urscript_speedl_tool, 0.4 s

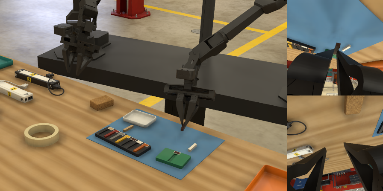R -218 534 1316, -25 91 -34, 78 -2 -62, 40. L 136 601 1107, -18 78 -60, 94 -5 -35, 7. Camera 657, 1 43 91, 100 -3 0

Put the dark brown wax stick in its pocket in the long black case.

speedl(in_tool([0.000, 0.000, 0.000, 0.00, 0.00, 0.00]), a=5) # right
rq_move(102) # right
speedl(in_tool([-0.114, -0.173, 0.075, 0.23, 0.08, 0.37]), a=5) # left
rq_move(248) # left
